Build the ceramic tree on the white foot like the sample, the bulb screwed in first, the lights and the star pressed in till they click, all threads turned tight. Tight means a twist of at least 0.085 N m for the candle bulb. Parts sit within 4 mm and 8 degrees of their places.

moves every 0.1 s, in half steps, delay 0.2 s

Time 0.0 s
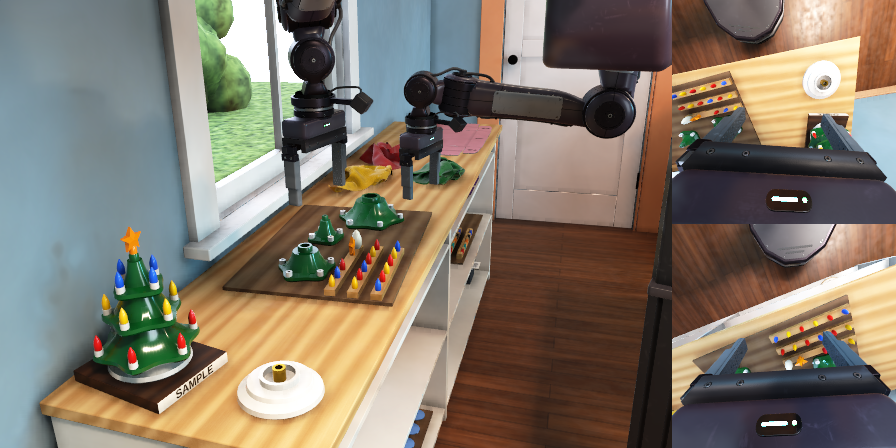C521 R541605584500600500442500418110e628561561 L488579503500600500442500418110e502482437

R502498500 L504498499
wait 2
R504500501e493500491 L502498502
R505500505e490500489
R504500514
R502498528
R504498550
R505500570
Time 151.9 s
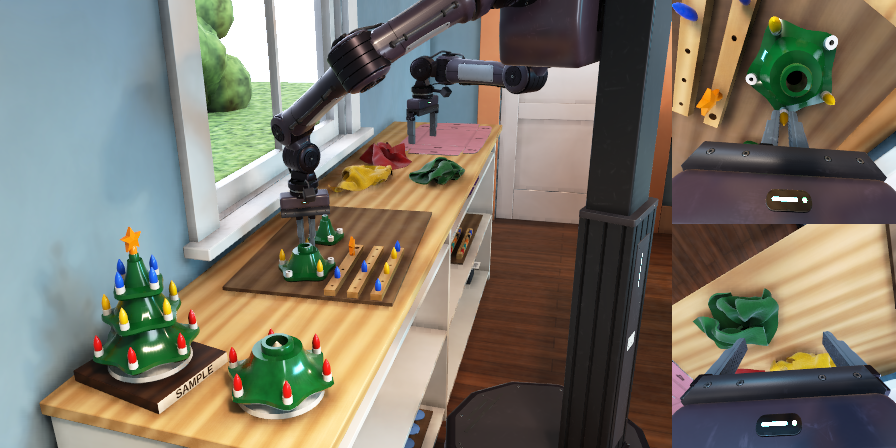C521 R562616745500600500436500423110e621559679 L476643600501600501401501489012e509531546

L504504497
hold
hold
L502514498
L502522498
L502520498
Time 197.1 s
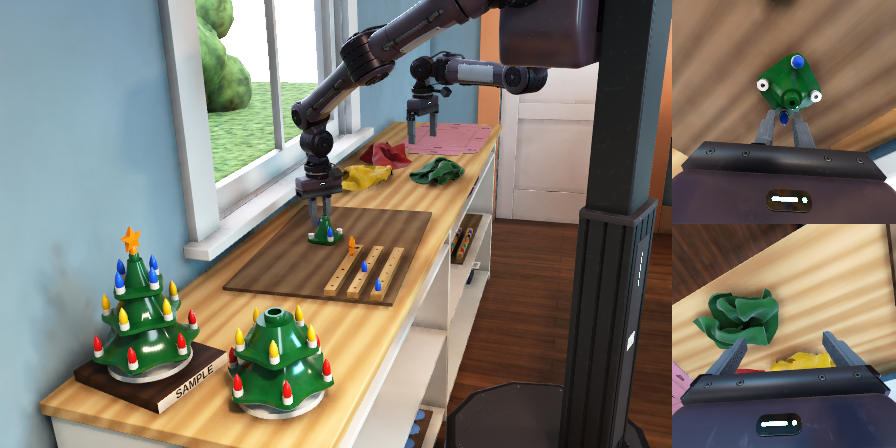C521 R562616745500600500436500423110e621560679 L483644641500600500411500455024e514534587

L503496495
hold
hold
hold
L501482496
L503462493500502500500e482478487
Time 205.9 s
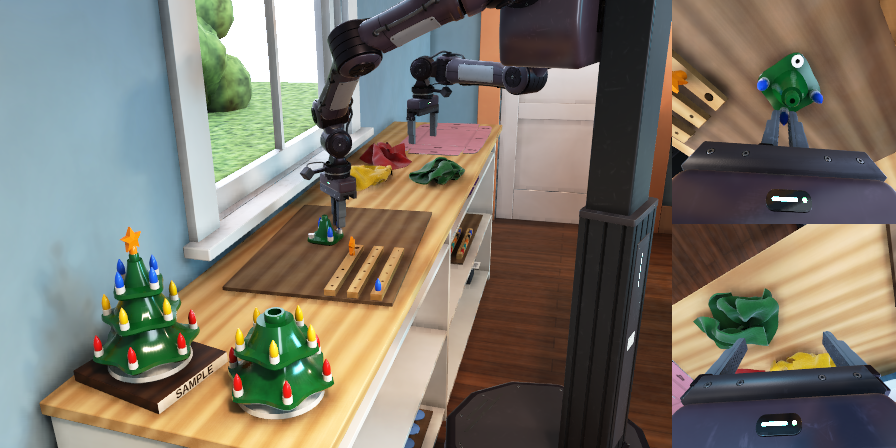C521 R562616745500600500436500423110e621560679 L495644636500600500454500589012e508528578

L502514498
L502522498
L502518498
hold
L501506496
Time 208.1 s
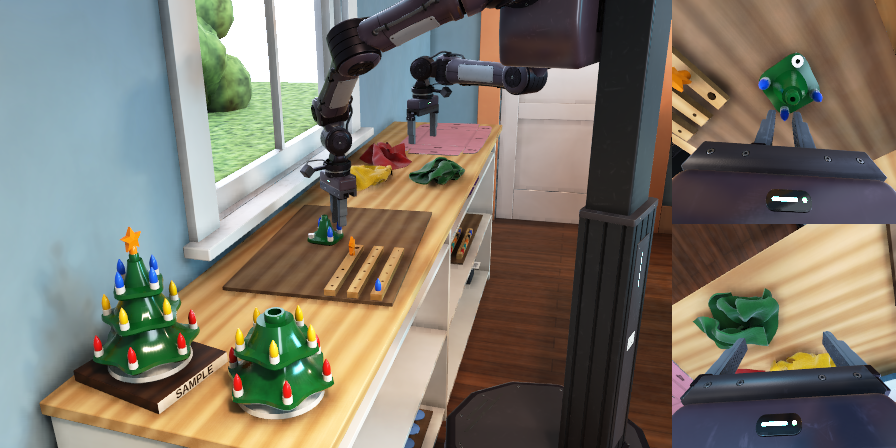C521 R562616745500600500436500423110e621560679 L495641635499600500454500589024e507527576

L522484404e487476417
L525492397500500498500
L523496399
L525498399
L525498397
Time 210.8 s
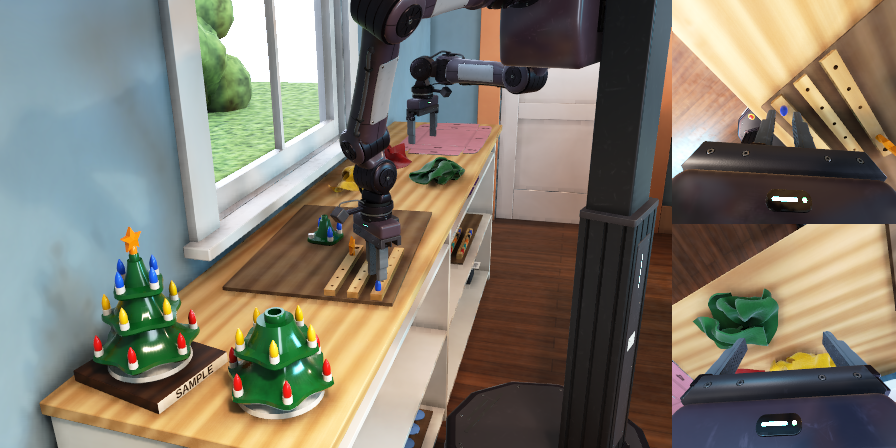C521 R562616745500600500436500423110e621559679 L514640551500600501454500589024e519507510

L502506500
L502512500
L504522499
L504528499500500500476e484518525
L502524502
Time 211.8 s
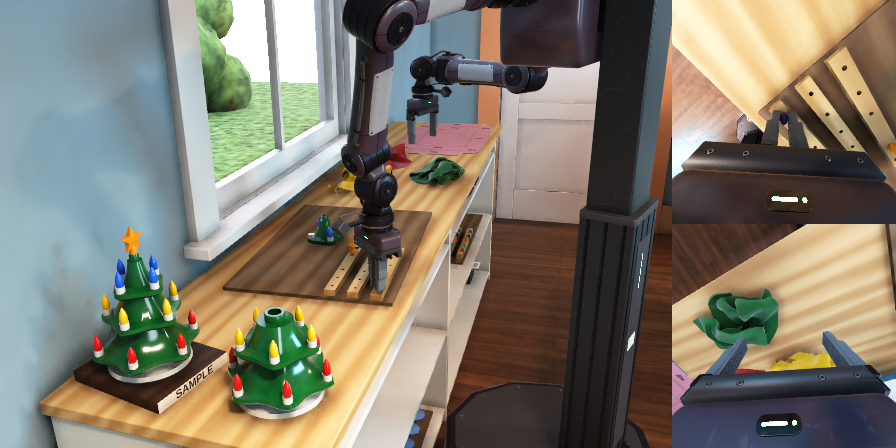C521 R562616745500600500436500423110e621559679 L514647551500600501454500589012e516510514

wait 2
L504488499
L501470504
L488462530
L476464558
L465472578498500500500
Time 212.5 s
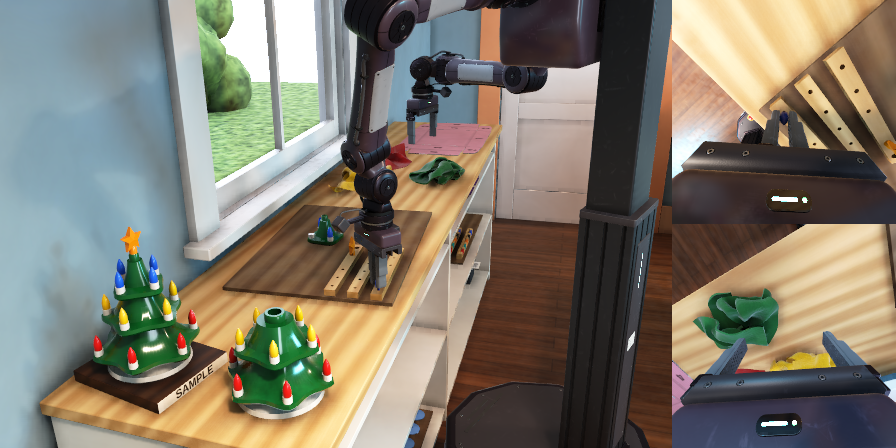C521 R562616745500600500436500423110e621559679 L514643552500600501454500589012e517508513

L461478589
L458484593
L460486593
L461488591e467518574
L459488591e468516582
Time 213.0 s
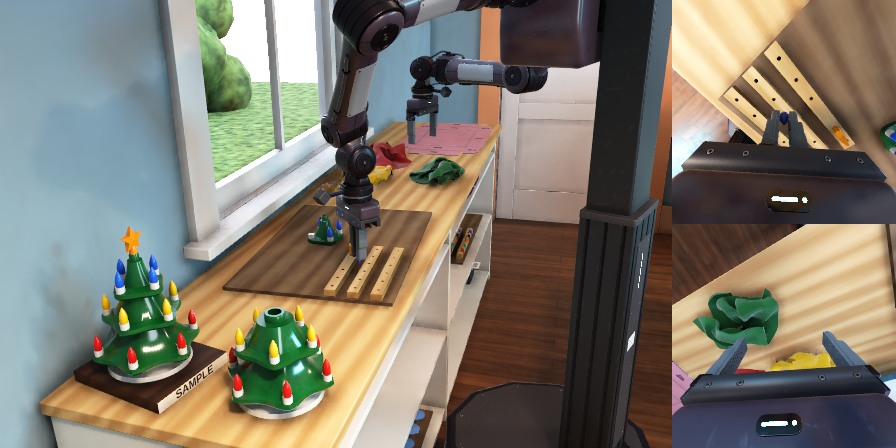C521 R562616745500600500436500423110e621559679 L503637575501600500454500589012e509513525

L460490593
L460490593
L460492593
L459494591
L461494589
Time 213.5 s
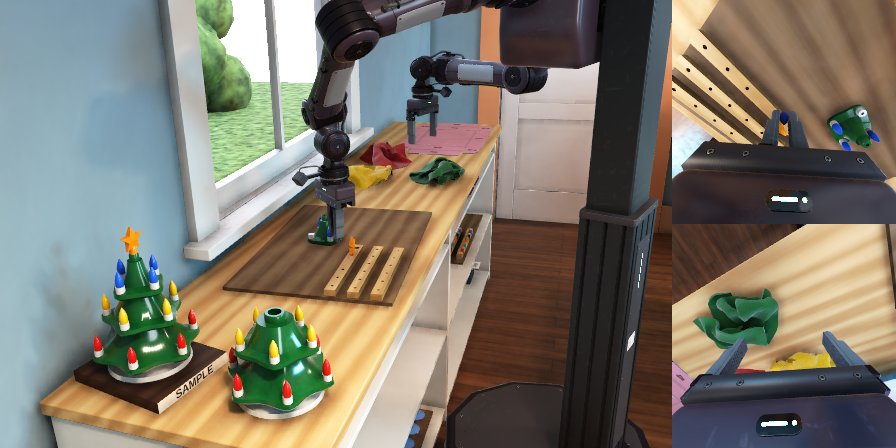C521 R562616745500600500436500423110e621559679 L492634599501600500454500589012e504517542

L462496583
L467500574
L475504560
L482512543
L490518526
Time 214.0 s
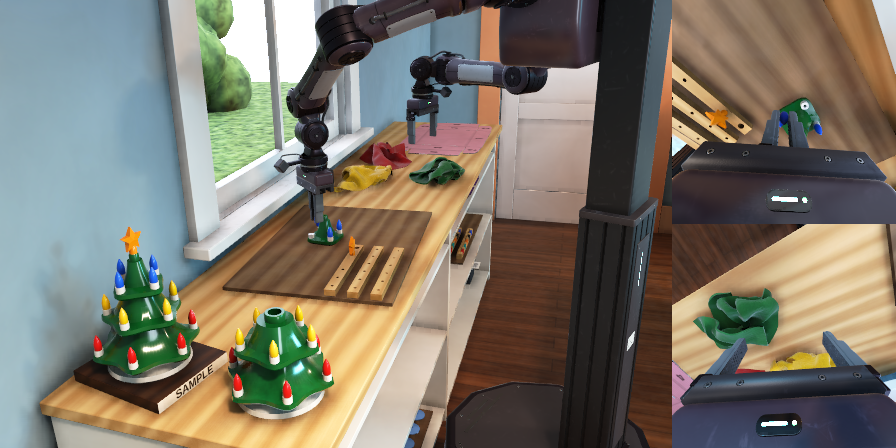C521 R562616745500600500436500423110e621560679 L480634624501600500454500589012e504522570

L496518511
L500514500
hold
L502500498
hold
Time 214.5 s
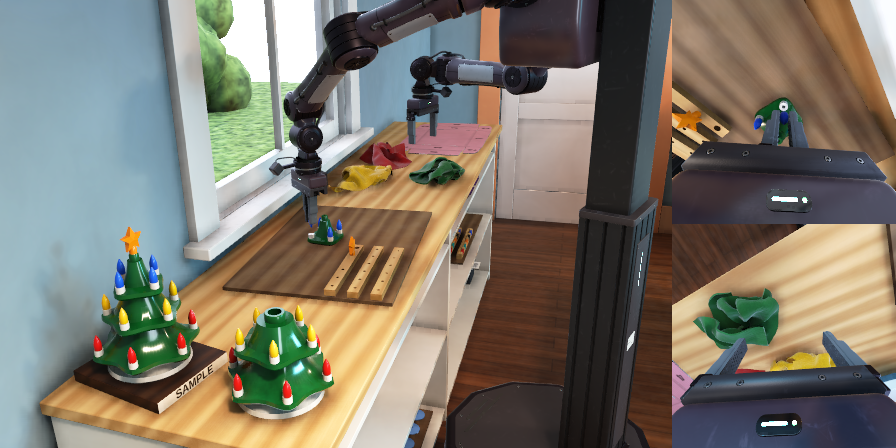C521 R562616745500600500436500423110e621560679 L477638630500600500454500589012e506525576

hold
hold
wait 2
L503498495
hold
hold
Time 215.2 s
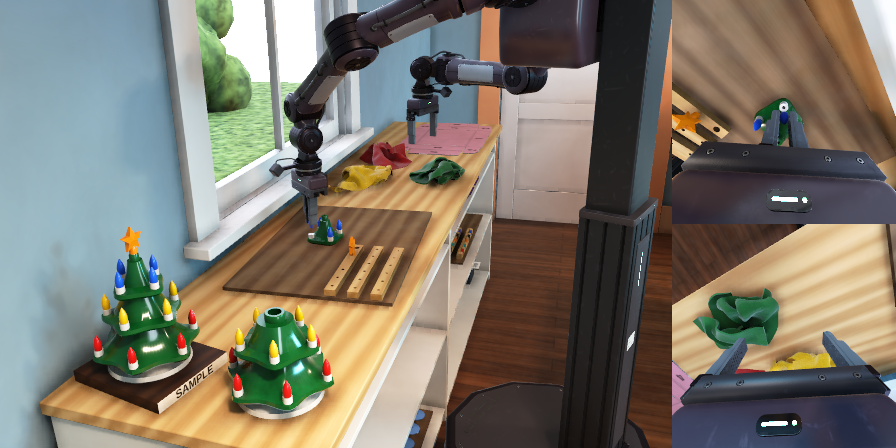C521 R562616745500600500436500423110e621560679 L477639630500600500454500589012e506525576

hold
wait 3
L500502498
L500506498
L500508498
L502508498
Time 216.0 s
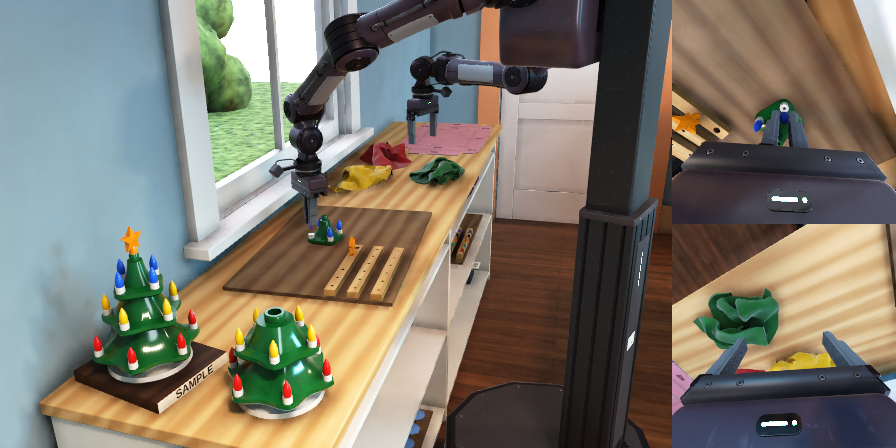C521 R562616745500600500436500423110e621560679 L477640629500600500454500589012e506526576

L502510498
L502510500
L504508499
L504508497
hold
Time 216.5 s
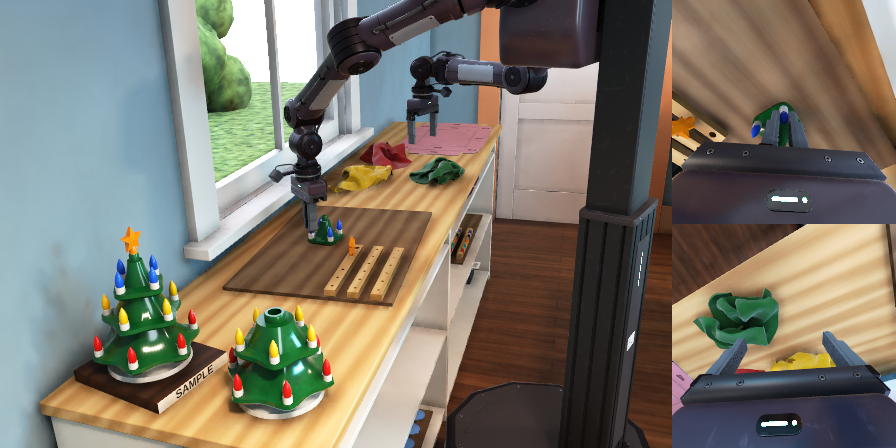C521 R562616745500600500436500423110e621560679 L477643630500600500454500589012e508527578

hold
hold
L502512498
L502520498
L502518498
hold
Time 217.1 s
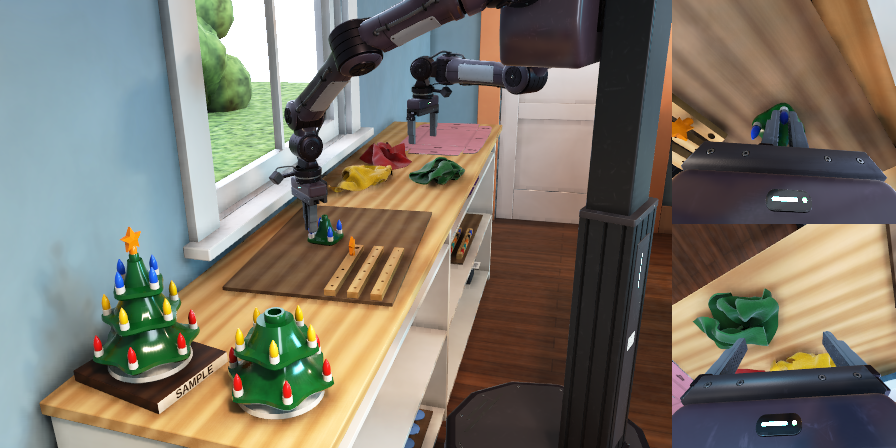C521 R562616745500600500436500423110e621559679 L477644629501600500454500589012e508528579

L502504498
L502498498500500500512
L502494498
hold
L504492497
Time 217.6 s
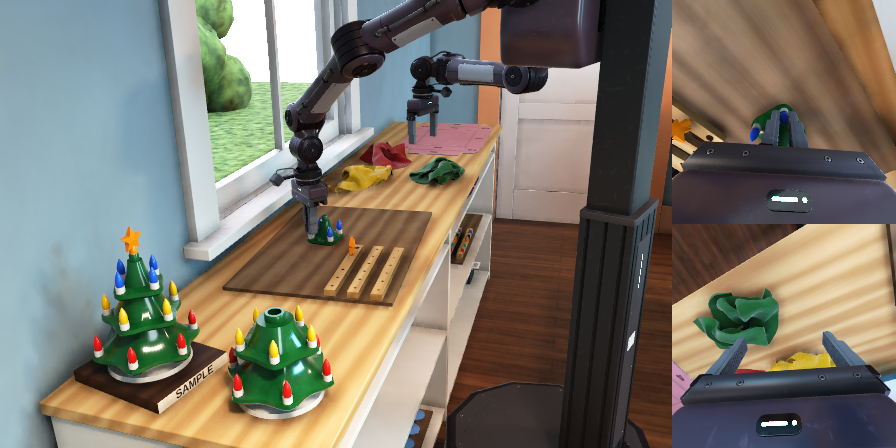C521 R562616745500600500436500423110e621559679 L477645629500600500454501589012e509529580

hold
L504496497
hold
hold
hold
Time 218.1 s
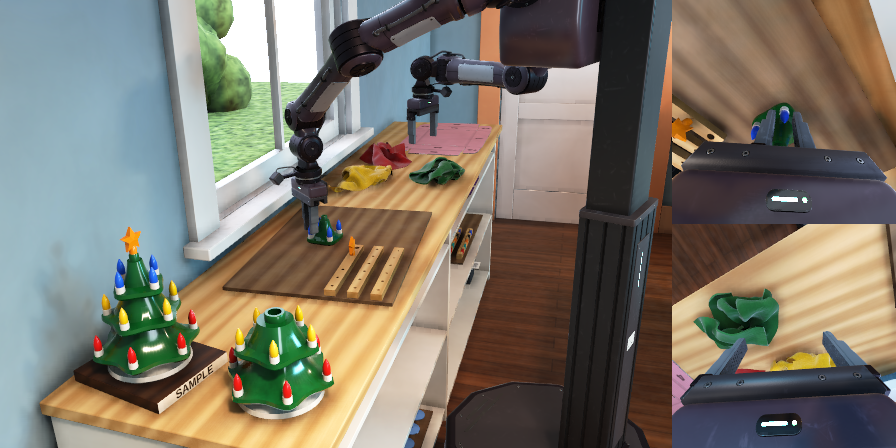C521 R562616745500600500436500423110e621560679 L477644629500600500454500589024e508528579

hold
L504482497
L504464497500500500509
L508446501e482466487
L519438503
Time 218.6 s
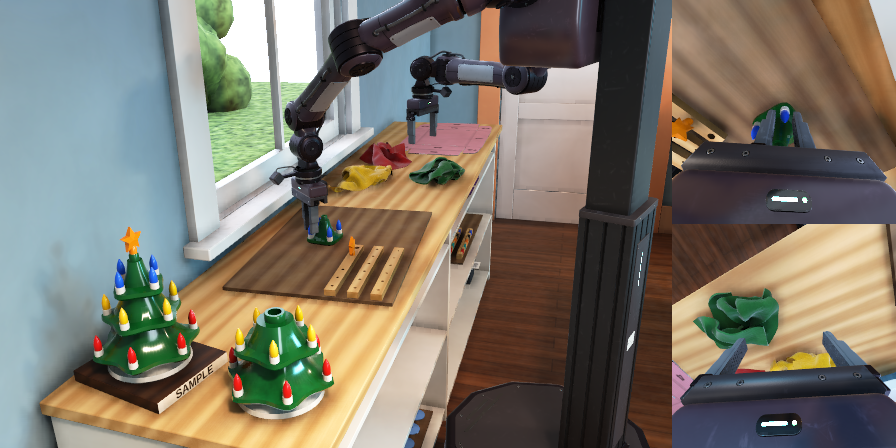C521 R562616745500600500436500423110e621560679 L477643629500600500454500589024e508528578

L529440508
L538454510
L534476511
L527496506
L515508504
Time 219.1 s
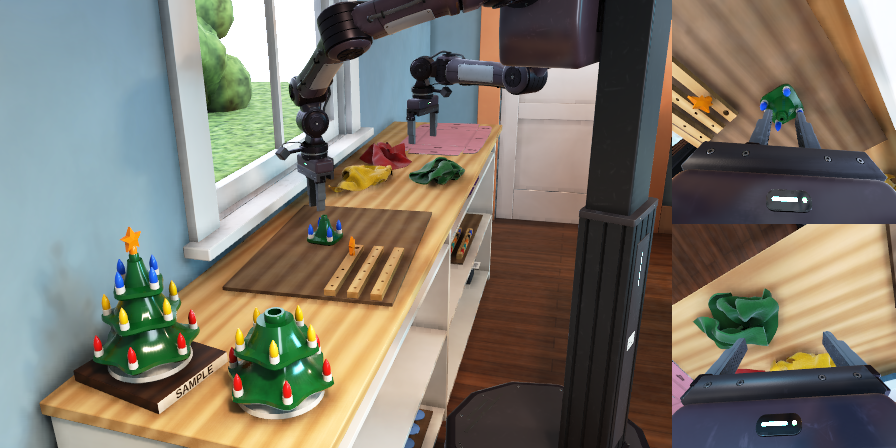C521 R562616745500600500436500423110e621560679 L483628631500600500454500589033e503519571

L506510501
L504506497
hold
L502498498500500502500
hold
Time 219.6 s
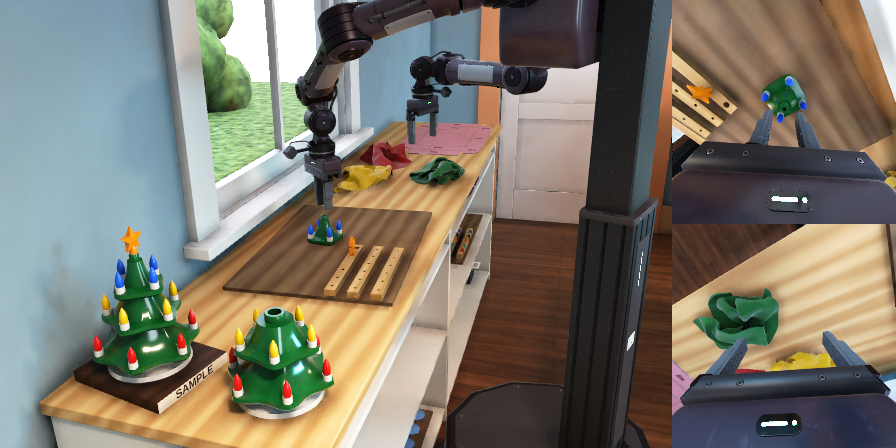C521 R562616745500600500436500423110e621560679 L486629633500600500454500589033e503520572

hold
L500508500
L498518500
L500528498
L502530498500500500467
